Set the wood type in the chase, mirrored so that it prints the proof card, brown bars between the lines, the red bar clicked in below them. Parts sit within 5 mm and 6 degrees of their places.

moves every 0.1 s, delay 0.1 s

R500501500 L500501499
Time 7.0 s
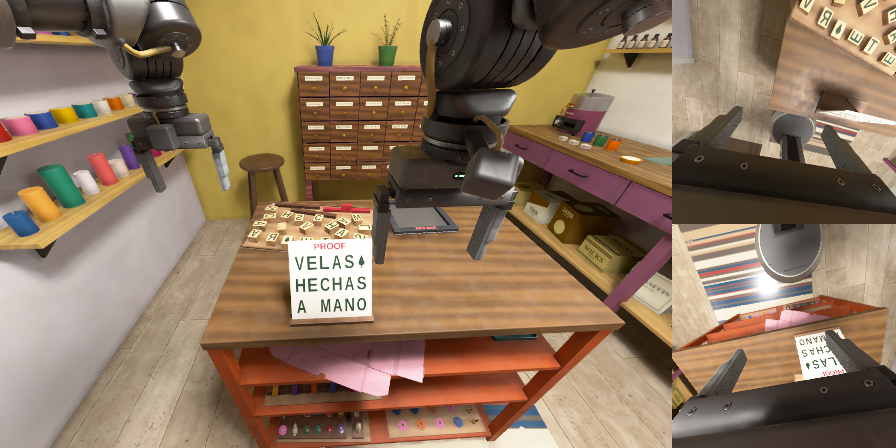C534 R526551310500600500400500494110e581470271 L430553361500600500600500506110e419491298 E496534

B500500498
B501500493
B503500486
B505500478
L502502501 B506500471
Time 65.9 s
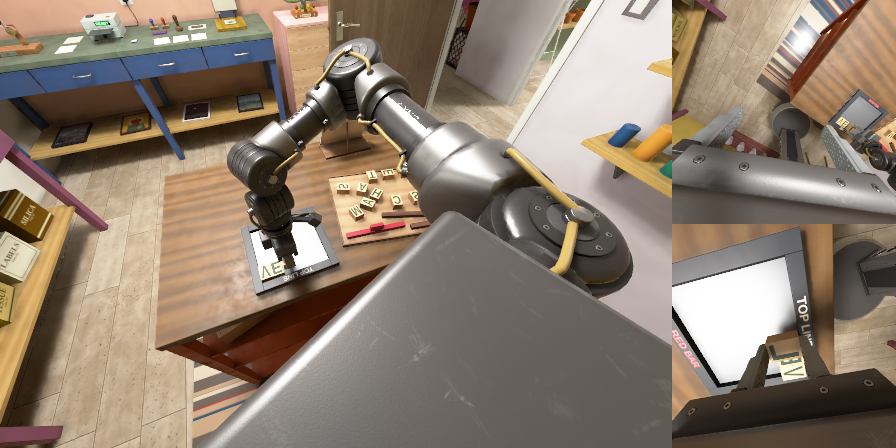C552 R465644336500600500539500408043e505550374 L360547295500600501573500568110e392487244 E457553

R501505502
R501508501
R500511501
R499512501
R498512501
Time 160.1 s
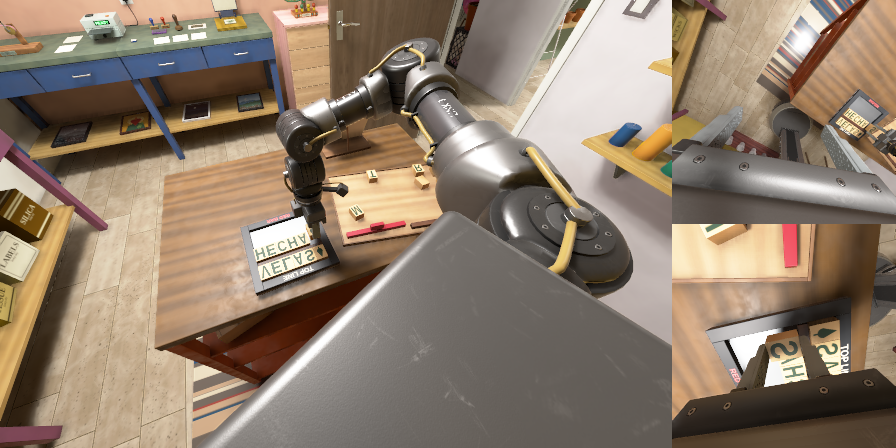C552 R481643359500600500538500408043e531552379 L360547295500600501573500568110e393486244 E457553

R499507501e503498500
R498508501e503499500
R497507501e503499500
R497507500e503498500
R497507500e501501500
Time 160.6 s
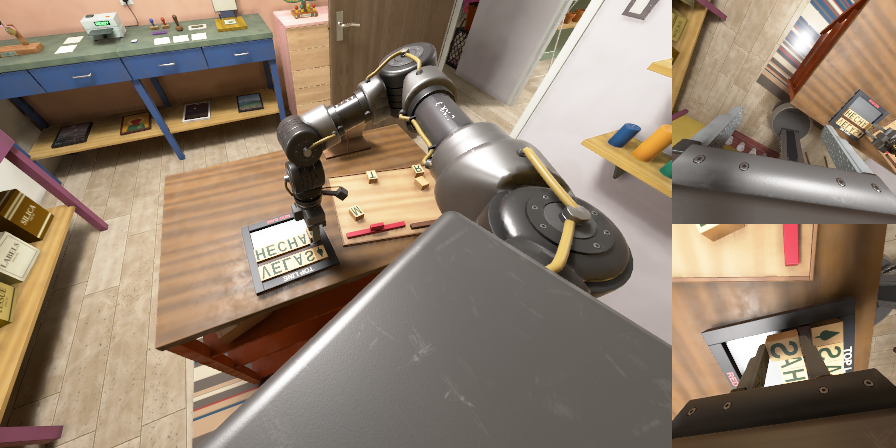C552 R480647359500600500538500408043e529554379 L360547295500600501573500568110e392487244 E457553

R498509500e502503500
R500511500e503504500
R500510499
R500508499
R499506500
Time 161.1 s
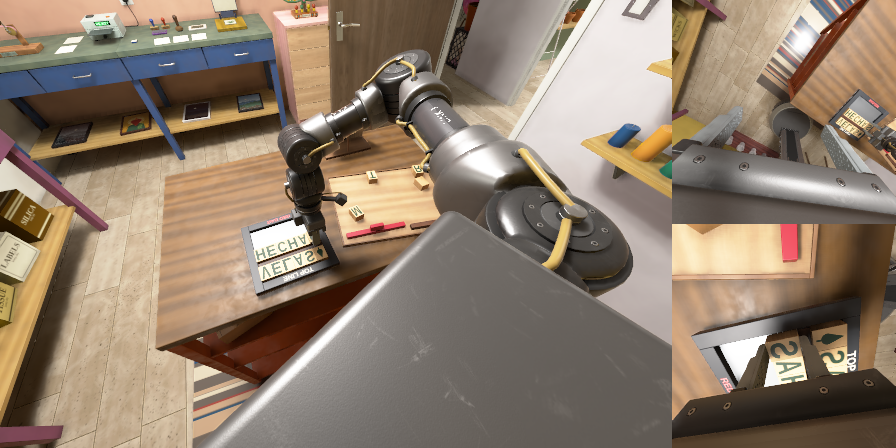C552 R480651358500600500538500408043e529557379 L360548295500600501573500568110e392487244 E457553

R499505500
R499504500500500500500
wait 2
R499502501500500500510
R499502501500500500507
hold
R499501501
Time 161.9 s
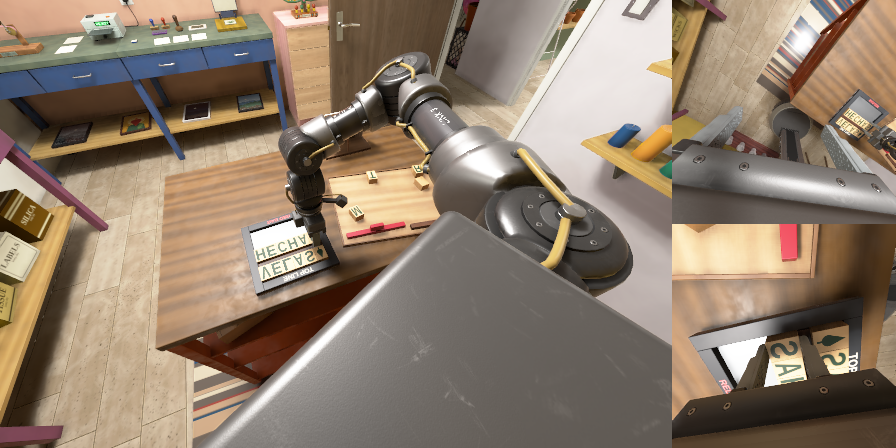C552 R480652358500600500538500408043e529557379 L360548295500600501573500568110e392487244 E457553

R499497501
R500492502
R501483502
R505477502
R513480504500501500500
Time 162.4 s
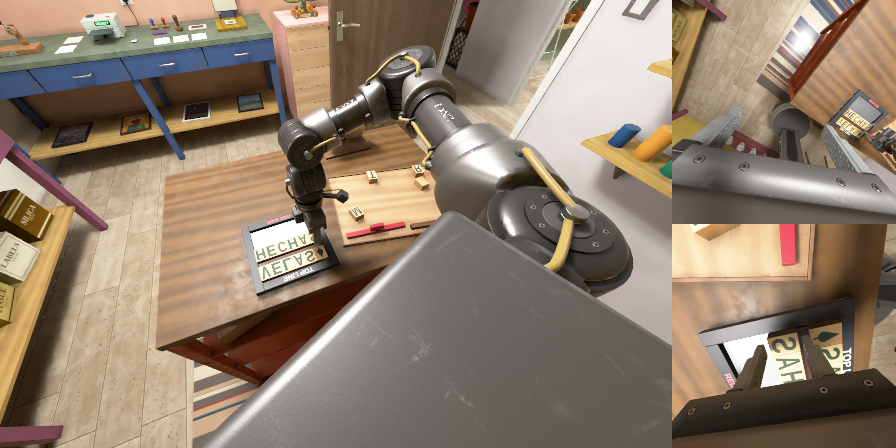C552 R481645358500600500538500408050e531553379 L360548295500600501573500568110e392487244 E457553

R524488505500502500474e530481501
R536496507
R545500509499502499500
R550502510499503499500
R552502510500503500500
